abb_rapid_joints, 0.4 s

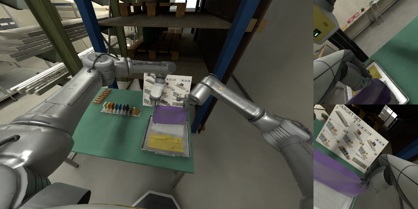R joints 56 40 -46 103 -142 87 -122, 640 -90 217, 0 0 -100, 100 2 0, 0, tips 17 44 135, 27 53 136, 4 52 136, -11 46 60. L joints 88 32 -87 71 124 -103 -131, 624 116 229, 0 0 -100, 99 -12 0, 0, tips 17 -41 134, 24 -50 134, 8 -51 135, -11 -47 60. Torso joints 815. Base. Head 10 44. Camera 138 14 717, 70 13 -70, 18 -98 0
T_ROB_R: MoveAbsJ [55.6,39.9,-45.6,103.2,-142.5,87.5,-122.1], vmax, fine, tool0;
T_ROB_R: g_MoveTo 0.0;
T_ROB_R: Set_thumb [17.4,44.1,134.7];
T_ROB_R: Set_index [27.2,53.3,135.5];
T_ROB_R: Set_middle [4.5,51.7,135.9];
T_ROB_R: Set_ring [-10.8,46.2,60.0];
T_ROB_L: MoveAbsJ [88.2,31.6,-86.9,71.0,124.3,-102.6,-131.3], vmax, fine, tool0;
T_ROB_L: g_MoveTo 0.0;
T_ROB_L: Set_thumb [17.0,-40.9,133.9];
T_ROB_L: Set_index [24.5,-49.6,134.1];
T_ROB_L: Set_middle [8.2,-50.9,134.8];
T_ROB_L: Set_ring [-10.8,-46.9,60.3];
Set_torso [814.7];
Set_base [0.0,0.0,0.0];
Set_head [10.1,44.0];

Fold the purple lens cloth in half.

T_ROB_R: MoveAbsJ [53.5,40.3,-46.9,106.1,-144.0,87.6,-120.0], vmax, fine, tool0;
T_ROB_R: g_MoveTo 0.4;
T_ROB_R: Set_thumb [19.4,64.9,126.6];
T_ROB_R: Set_index [22.7,42.2,131.4];
T_ROB_R: Set_middle [5.6,40.9,129.9];
T_ROB_R: Set_ring [-10.8,45.4,60.6];
T_ROB_L: MoveAbsJ [87.2,33.0,-88.4,76.0,124.5,-99.0,-129.4], vmax, fine, tool0;
T_ROB_L: Set_thumb [18.7,-60.5,126.6];
T_ROB_L: Set_index [22.0,-41.5,130.4];
T_ROB_L: Set_middle [5.8,-42.0,129.8];
T_ROB_L: Set_ring [-10.7,-46.3,60.4];
Set_head [10.1,44.2];
